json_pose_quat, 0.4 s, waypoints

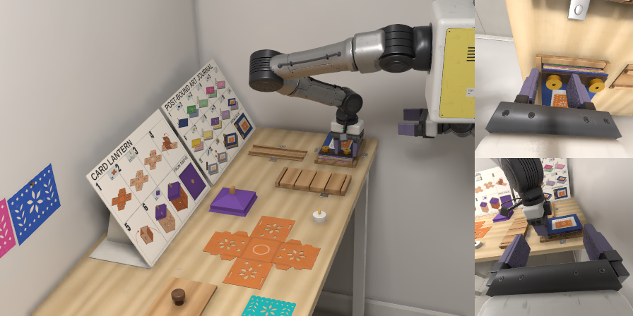R 309 182 965, 21 97 -6, 98 -21 0, 94. L 289 361 872, 0 0 -100, 28 96 0, 49. Base. Camera -1720 342 1937, 86 16 -47, 15 -99 -6
{"right": {"position": [0.309, 0.182, 0.965], "rotation": [0.428, -0.567, -0.458, -0.534], "gripper": 0.094}, "left": {"position": [0.289, 0.361, 0.872], "rotation": [0.001, 0.141, 0.990, -0.001], "gripper": 0.049}, "base": [0.000, 0.000, 0.000]}

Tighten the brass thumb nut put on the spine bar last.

{"left": {"position": [0.292, 0.370, 0.928], "rotation": [0.001, 0.140, 0.990, 0.000], "gripper": 0.060}}
